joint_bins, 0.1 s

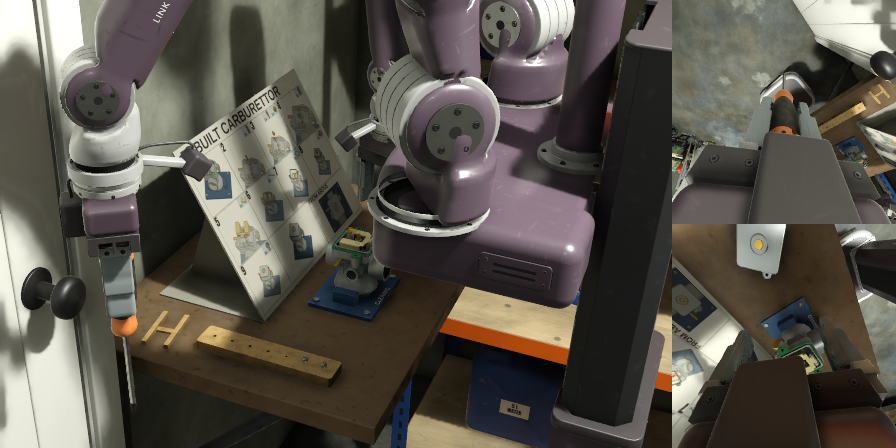R joints 20 28 51 111 -2 -10 93, 267 -263 135, -1 1 -100, -93 37 1, 88. L joints 38 7 34 105 0 34 0, 321 390 321, -1 0 -100, 61 -79 0, 32. Torso joints 874. Base. Camera -191 1050 852, 34 -81 -48, -92 -40 3

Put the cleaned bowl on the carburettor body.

143 138 129 118 131 127 126 238 128 128 128 128 128 128 128 63 128 128 128 128
